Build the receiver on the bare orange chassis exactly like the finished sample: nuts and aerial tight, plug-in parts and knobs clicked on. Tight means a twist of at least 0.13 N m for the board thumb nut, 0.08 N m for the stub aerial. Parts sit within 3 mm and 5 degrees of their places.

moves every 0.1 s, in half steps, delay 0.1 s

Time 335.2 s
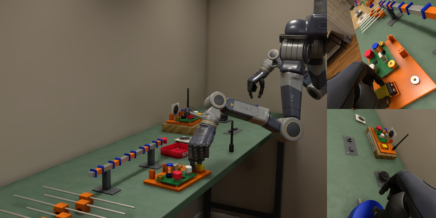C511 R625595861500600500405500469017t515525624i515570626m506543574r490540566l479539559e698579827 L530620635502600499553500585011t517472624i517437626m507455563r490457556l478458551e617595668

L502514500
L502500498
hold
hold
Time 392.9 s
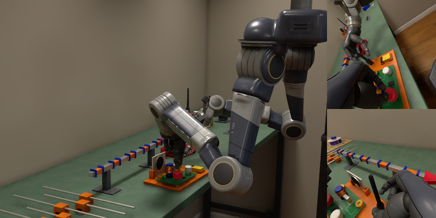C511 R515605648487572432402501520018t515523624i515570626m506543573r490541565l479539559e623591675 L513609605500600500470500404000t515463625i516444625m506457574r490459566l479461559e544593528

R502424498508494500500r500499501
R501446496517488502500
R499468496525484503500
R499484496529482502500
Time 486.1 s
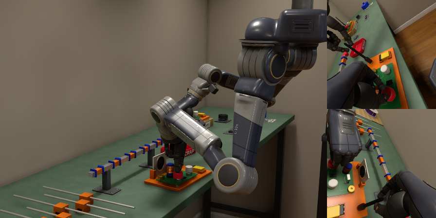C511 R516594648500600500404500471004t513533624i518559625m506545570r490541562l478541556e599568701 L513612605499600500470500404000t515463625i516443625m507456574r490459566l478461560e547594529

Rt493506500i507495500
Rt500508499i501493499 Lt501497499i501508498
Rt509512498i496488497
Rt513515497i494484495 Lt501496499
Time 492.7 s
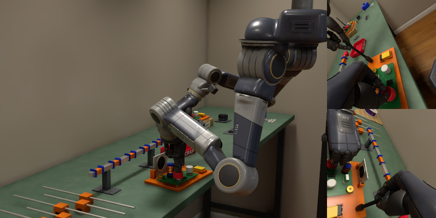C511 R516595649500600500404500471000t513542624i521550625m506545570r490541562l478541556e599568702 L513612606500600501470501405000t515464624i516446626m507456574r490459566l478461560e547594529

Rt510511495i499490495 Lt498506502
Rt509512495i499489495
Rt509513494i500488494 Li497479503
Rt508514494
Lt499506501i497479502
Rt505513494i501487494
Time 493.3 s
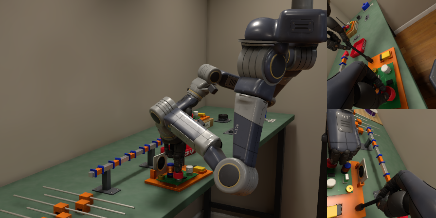C511 R516595649500600500404500471000t513543623i519550624m506545570r490541562l478541556e599568702 L513612605500600501470501404000t515463625i516445626m507456574r490459566l478461560e547594529

Rt504506497i499494497
Rt503494500i496505500
Rt503489502i495510501
hold
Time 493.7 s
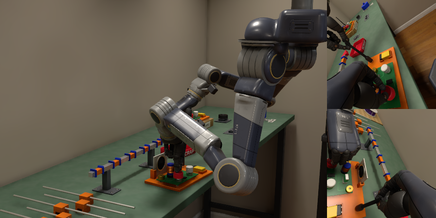C511 R515595649500600500404500471000t511541622i517552624m506545570r490541562l478541556e599568701 L513613605500600501470501405000t515462624i516443625m507456574r490459566l478461560e547594529

hold
Ri500502500
Rt501500500
hold
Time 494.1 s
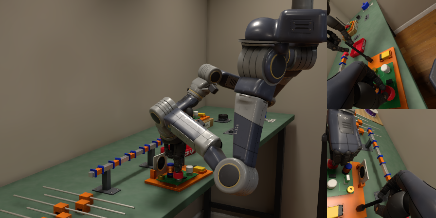C511 R516594648500600500404500471006t514532625i516559625m506545570r490541562l478541556e599568701 L513613605500600501470501404000t515462624i516443625m507456574r490459566l478461560e547594529

Rm500499503r500500502l500500502
Rt501501500m500499504 Lt499507502
Rt502499500i499503500m500499504
R494504520t502490500i499511501r500500502l500500501
R488510546t502488499i499511500r500499502l501498502
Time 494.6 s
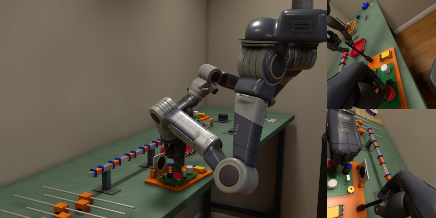C511 R516595648500600500404500470006t514531625i516561625m506544574r490541564l478541557e600567702 L513613605500600501470501404000t515462624i516443625m507456574r490459566l478461560e547594529

R490516549491504498500t500491500
R496522538479510497500t500497500l500499501 Lt499508502
R501522522471514496500 Li497483503
R503520516469516497500t500501500e537524484 Li497484503
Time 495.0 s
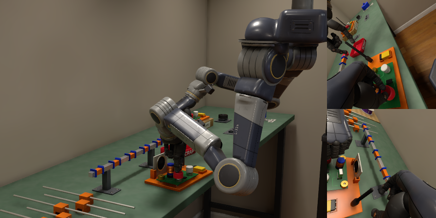C511 R515598657502599489403499475021t515521624i515571625m506544574r491540566l478539559e607571700 L513613605500600501470501404000t515462624i516443625m507456574r490459566l478461560e547594529

R505518511466516495500l501500500
R504520509466516495500 Li497485503
R504520509466516495500 Li497486503
R504520507466516495500 Lt500508502
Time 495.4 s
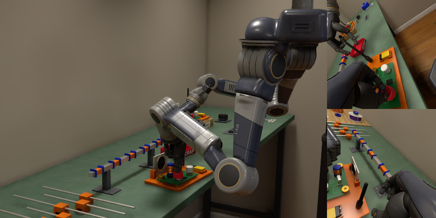C511 R516602658502593464401497488021t515522624i515571625m506544574r490540566l479539559e614577695 L513613605500600501470501404000t515462624i516443625m507456574r490459566l478461560e547593529

R503520505468516495500
R505522505468516495500 Li498486503
R506532501472514496500
R507546492479510497500
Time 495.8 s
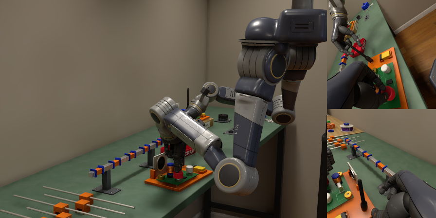C511 R517607659499582442400499501021t515522624i515571625m506544574r490540566l479539559e620583687 L513612605500600501470501404000t515463624i516444625m507456574r490459566l478461560e547593529

R504552483487504499500e513522468
R501550475e509516475 Lt500507502
R500534482 Li497485503
R498514492
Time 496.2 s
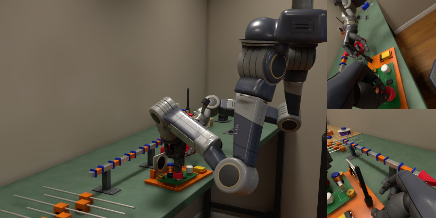C511 R518617654498577436400500504021t515522624i515571625m506544574r490540566l479539559e622587681 L513612605500600501470501404000t515463624i516444625m507456574r490459566l478461560e547594529

hold
hold
R500500490
R499500478500502500500 Li497484503
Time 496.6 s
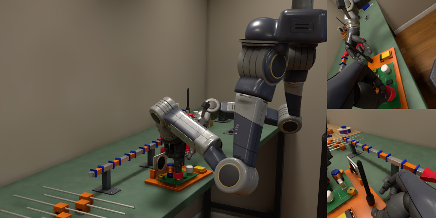C511 R518618654498577436400500504021t515522624i515571625m506544574r490540566l479539559e622588681 L513612605500600501470501404000t515463624i516445626m507456574r490459566l478461560e547594529

R498502474
R497500476
R499500486 Li497482502
hold
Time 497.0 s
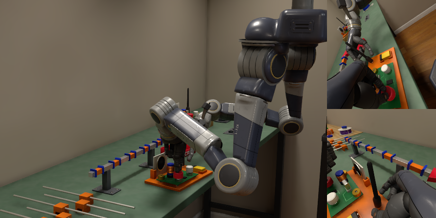C511 R517618649497577436400500505021t515522624i515571625m506544574r490540566l479539559e622589679 L513612605500600501470501404000t515463625i516446626m507456574r490459566l478461560e547594529

hold
R498502500
Rt500504500i500497500 Li497483502
Rt500505500i500496500
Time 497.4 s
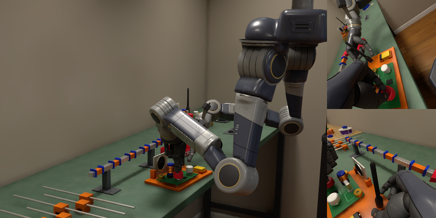C511 R517618648497577436400500505020t515522624i515571625m506544574r490540566l479539559e622589679 L513612605500600501470501404000t515462624i516443625m507456574r490459566l478461560e547594529

hold
Rt500504500i500496500
Rt500504500i500496500
Rt500504500i500496500 Li497486503
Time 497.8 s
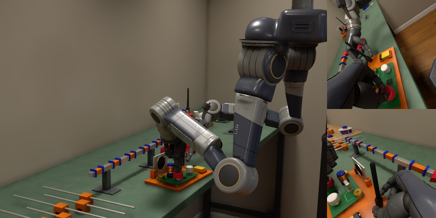C511 R517618648497577436400500505012t516528624i515566625m506544574r490540566l479539559e622589679 L513612605500600501470500404000t515462624i516441625m507456574r490459566l478461560e547593529

Rt499504500i500496500 Li497487503
Rt499504500i500496500 Li498487503
Rt499502500i500496500 Lt501508502i498487503
Rt500499500i501495500
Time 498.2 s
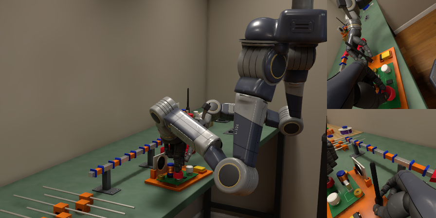C511 R517618648497577436400500505007t515531625i515562626m506544574r490540566l479539559e622589679 L513612605500600501470501404000t515462625i516443626m507456574r490459566l478461560e547594529

Rt501510497i502491497m500500499
Rt502521493i503482493m500500497r500500497l500500498 Lt500508501
Rt503530488i504474488
Rt503528489m500500497l501500497 Lt500507501
Rm500500497r500500497 Lt500504501i497485502
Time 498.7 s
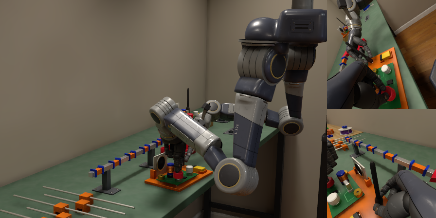C511 R517618648497577436400500505004t515533624i517560625m507544571r491540563l479539557e622589679 L513612605500600502470501405002t515467625i516444626m507456574r490459566l478461560e547594529

Rm500500497l501501498 Lt500495499
Ri502474488m500500497r500500497l500500498 Lt500494499
Lt500494499i498485502
R500500498500508500500m500500497r499500497l500500498
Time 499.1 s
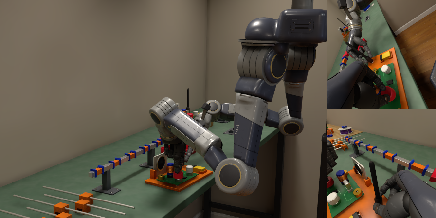C511 R517618648497577436400500505004t516533624i517560625m507544568r491540560l479540555e622589679 L513612605500600502470502404000t515466625i516444626m507456574r490459566l478461560e548594529

R502500500500516500500
R502502502500518500500 Lt500497499
R500502502500518500500t505527489m500500497r500501498l500501498 Lt500497499
R500502502500518498500t505524491i504477490
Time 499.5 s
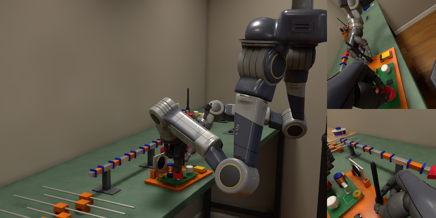C511 R518618648490577437401500515004t514533624i516560625m507544565r490540558l479540553e626592672 L513613605500600502470502404000t515464625i516442625m507456574r490459566l478461560e548594529

R500502502500516500500t505526489i505476489m500501498e515508476 Lt500496499i498488503
R500500500500510500500t503518494i501482493m500501499r500501499l500501499
Rt502520493i499480492r500502499
Rt505523492i504477491 Lt500495499i498488503
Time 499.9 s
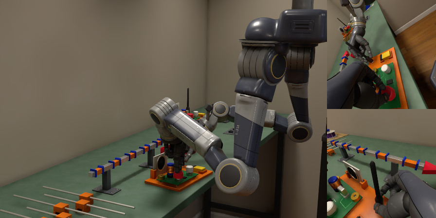C511 R518618648484577438403500525005t514533624i515561625m507545563r490541556l478541551e628593669 L513612605500600502471502404000t515464625i516442626m507456574r490459566l478461560e548594529

Rt506526490i505475489 Li498489502
Rt505518494i503482493r499501499
Rt506520493i504480492
R498502502500506500500t506524491i505476490
R500502502500512500500t506527489i505473488r500501500 Li498490502
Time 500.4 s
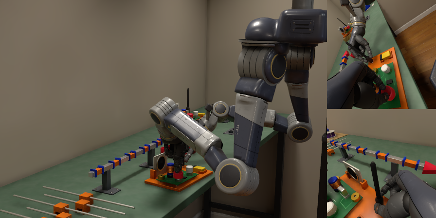C511 R518618648484577438403500526005t515533624i516561625m507545563r490543555l478541551e628593668 L513612605500600502471502404000t515463625i516442626m507456574r490459566l478461560e548594529

R500502500500518500500t505524491i504476490 Lt501495498
R500502500500518500500t506527489i505474488 Li498491502
R500500502500518500500
R500498498500518500500i499473487
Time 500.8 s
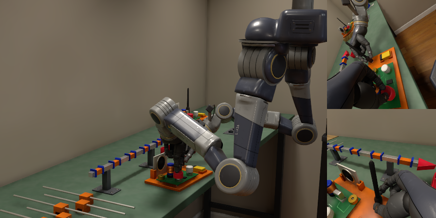C511 R518618648476577441408500539004t515534624i519561626m507545563r490543556l478541551e631594663 L513612605500600502471502404000t515463624i516442625m507456574r490459566l478461560e548594529

R498500500500514500500t505523491i501476489
R498500500500508500500t507525490i503475489 Li498491503
Rt507523491i501477490 Lt501495499
Rt507525490i501474488 Lt501496499i499491502
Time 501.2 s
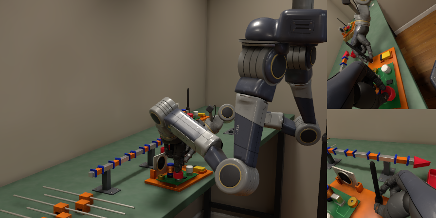C511 R518618648472577443411500545004t514533624i515561625m507545563r490543556l478541551e633594662 L513612605500600502470502404000t516460623i516445626m507456574r490459566l478461560e548594529

Rt508527489 Lt499502501i498490502
R498502502500504500500e506496507 Lt499504501i498489501
R500502502500512500500e512494508
R500502500500518500500 Li498488501
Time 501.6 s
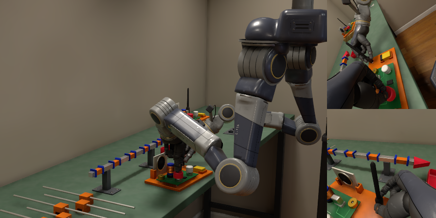C511 R518618648469577444412500548004t514533624i515561625m507545563r490543556l478541551e634593663 L513613605500600502471502404000t515461624i516445626m507456574r490459566l478461560e548594529

R500502500500520500500e512498497 Li498485502
R500502500500518500500 Lt500502501i498484501
R500502500500518500500e508498498 Lt500503501i498483500
R500502500500514500500 Li498482500
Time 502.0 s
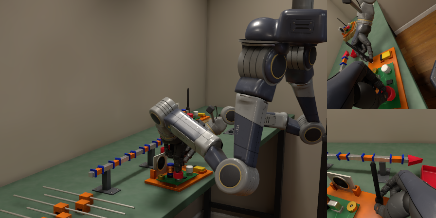C511 R518618648462577449420500560004t514534624i515561625m507545563r490543556l478541551e636593662 L513612605500600502471502404000t515462624i516445627m507456574r490459566l478461560e548594529

R498502502500508500500 Li498482499
Rt510527489 Li498487500
L498524502i499493501
R498502502 Lt500504502i501510500
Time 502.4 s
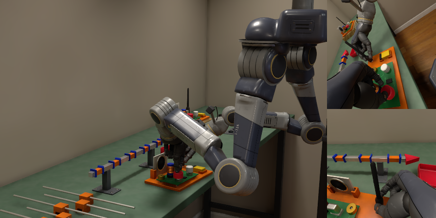C511 R518618648460577450422500562004t514533624i515561625m507545563r490543556l478541551e637593662 L513613605499600500471500404003t515460623i514429625m507456574r490459566l478461560e547594529

L498526502t500505502i501513500
Li501512500
Lt500506502
R498502500500504498500 Li501507499
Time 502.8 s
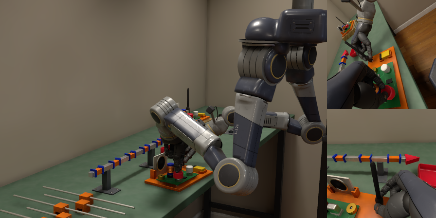C511 R518618648460577450422500562004t514533624i516561625m507545563r490543556l478541551e637593662 L513613605499600500471500404000t515462624i515439627m507456574r490459566l478461560e547593529

R498502500500510498500 Lt500505502i501507498
R500502500500514500500e504498501 Li501507498
R500502500500514500500 L498526498t500505502i501507498
R500502500500514500500e500500500 Li501508498
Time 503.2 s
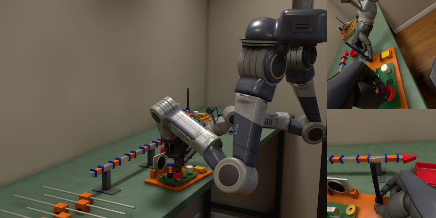C511 R518618648456577453427500568004t514534624i516561625m507545563r490543556l478541551e637592661 L513613605499600500471500404000t515462624i515441626m507456574r490459566l478461560e547593529

R500502500500516500500
R500502500500516500500e498500498 Li501508498
R498502500500516498500 Li501509497
R498502500502512500500t512526489
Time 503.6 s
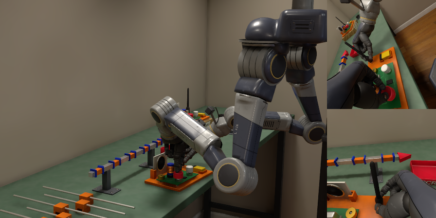C511 R518618648452577458434500575004t513534624i516561625m507545563r490543556l478541551e637593661 L513612605499600500470500404000t515463625i516441626m507457574r490459566l478461560e547594529

hold
Li501509497
Li502510497
hold
R498502502500504498500e497498507
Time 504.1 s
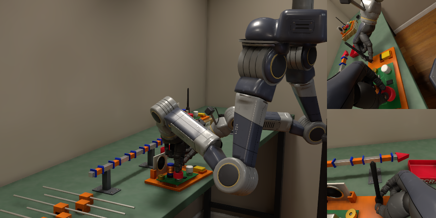C511 R518618648451577459436499577004t513534623i516561625m507545563r490543556l478541551e637593661 L513612606499600500470500404000t515463625i516442626m507457574r490459566l478461560e547594529

R498502500500506498500e496498509 Li502510496
R498502500500508500500t514526489e497500507
R498502500500508500500e497500505 Lt500504501
R498502500500508500500e497500503 Li499499501
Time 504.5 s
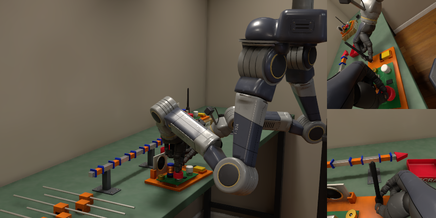C511 R518618648449577461439500579004t513534624i516561625m507545563r490543556l478541551e636592663 L513613605499600500470500404000t515462624i517450623m507457574r490459566l478461560e547593529

R496500499500508500500e495502503 Li499495502
R493500497500508500500e492502502 Lt501506501i499495502
R495500497500508500500e492502502
R495500495500508500500e492502502 Li499496501
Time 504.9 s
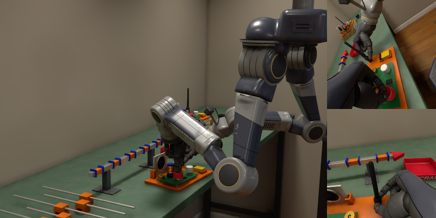C511 R519618648447577464444500583004t515534624i516560625m507545563r490543556l478541551e636592664 L513613605499600500470500404000t515462624i517447624m507456574r490459566l478461560e547593529

R493500495498508500500e492502502
R493500497498506500500e492502502 Lt501506502i499495502
R495500495500506500500e492502502 Lt502506502i499494502
R493500495500508500500e490502502 Li499493502
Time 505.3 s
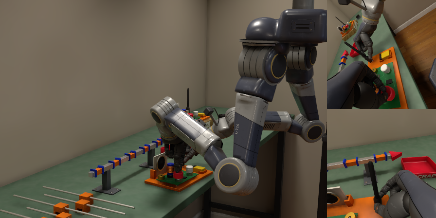C511 R519618649446577467448500585004t515534624i516560625m507545563r490543556l478541551e635592665 L513613605499600500470500404000t514462624i517447625m507457574r490459566l478461560e547594529

R493500495498508500500e490502500 Li499492502
R494498493498506502500e492504500 Li499491502
R494498493500506502500e490504500 Li498491502
R494498493498506500500e488504501 Lt502507503i498490503
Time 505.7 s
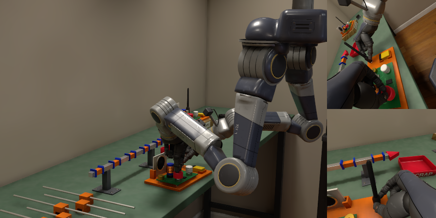C511 R519618649444577470452499588003t517534624i516559625m507545563r490543556l478541551e633592666 L513613605499600500471500404000t515462624i517447624m507456574r490459566l478461560e547594529

R494498493498506500500t509525489i505476489e487502499
R492498493498506500500e487502499 Li498490503
R492498493498506500500e487502499 Lt502508502i498489502
R494498493498508500500e487504499 Lt502509502i498489502
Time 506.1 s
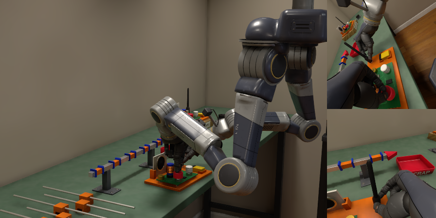C511 R519618649443577472456500590003t516534624i516560625m507545563r490543556l478541551e632592667 L513612605499600500470500404000t515461624i516446625m507456574r490459566l478461560e547593529

R494498493500508500500e487504497 Li498489502
Re491504496 Li498489502
Lt502510502
hold
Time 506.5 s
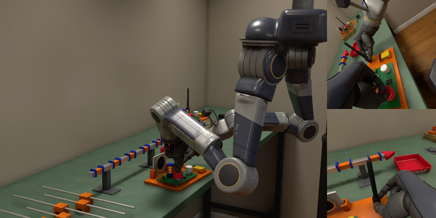C511 R519618649442577475460499592002t517535624i516559625m507545563r490543556l478541551e630592668 L513613605499600500470500404000t515461624i516444625m507456574r490459566l478461560e547594529

Li498490503
R494498491498500500500t496514494i503485493
Rt495508497i502490496m500500501r500499501
Rt493489504i499506503m499499512r500497510l501498509
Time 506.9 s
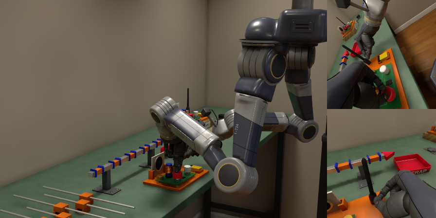C511 R519618649442577476461500592000t521544621i517552623m507545563r490543556l478542551e630593667 L513612606499600501471501404000t515463624i516445625m507456574r490459566l478461560e547594529

Ri499504503 Li498488502
R494500493i499503503
Ri500501502m500500503r500500503
Ri500498501 Li498488502
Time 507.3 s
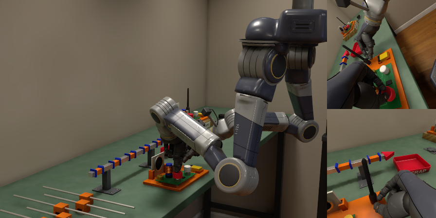C511 R519618649441577476461499592000t515534624i516553625m506544574r490540566l479539560e630593667 L513613605499600501471501404000t515463624i516444625m507456574r490459566l478461560e547594529

Rt500507499i500496499 Li498488503
Rt502518495i503486494m500500497r500500498l500500498
R498500498500500500500t503528489i505477487r500500497
Rt503526488i505475486m500500497l501500497
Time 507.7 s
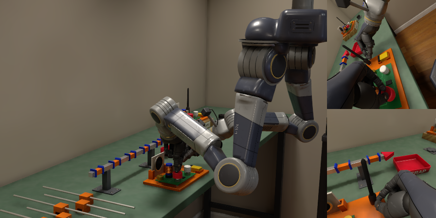C511 R519618649441577476461499592000t516541623i518550625m506543572r490540564l479539558e630593668 L513612606499600501471501404000t515463624i516445625m507456574r490459566l478461560e547594529

Rm500500497r500500497l501500497 Lt502507502
Rt504522489i505477487m500500497r500500497 Li498486502
Rt504521489i505478488m500500497l500500498
Rt504519490i505480489m500500497r500500497l500500498
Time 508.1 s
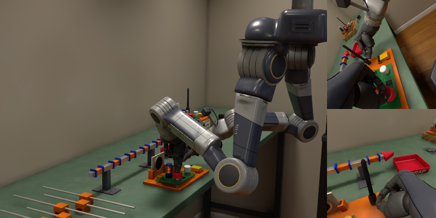C511 R519618649441577476461499592000t514542622i517550624m506544569r490540561l479540555e630593667 L513612605499600501471501404000t515462624i516444625m507456574r490459566l478461560e547594529

Rt502512494i503486493
R498502498500494500500t502507496i503492496r500500499
R496502501500488500500t501492499i501507500m500500502r500500502l500500502e503490524
R497502503498484498500t500480501i499521502m500500505r500501505l500498503
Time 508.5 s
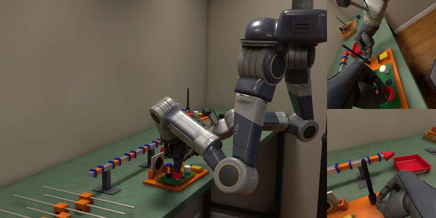C511 R519618650442578474458499591000t515540621i519551624m506544567r490540560l479540554e631591670 L513613605499600501471501404000t515462624i516443625m507456574r490459566l478461560e547594529

R494500501498482500500t499478502i498525503m500500506l500499505e502484536 Li498488503
R495500503500484500500i497521502m500500505r500500504
R497500505500484500500t500493501i499507500
R497500507498484500500t501499500i499500499l500501501
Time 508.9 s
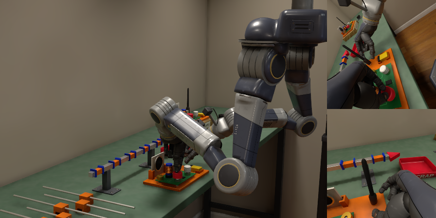C511 R518618650446577466447500585025t514519623i516576626m506543574r490540565l479538559e631588677 L513612605499600501471501404000t515462624i516444626m507456574r490459566l478461560e547594529

R497500507498484500500t501501500r500500501
R497502505500484500500t500502501i499498500
R497502505500484500500
R492500500500490500500
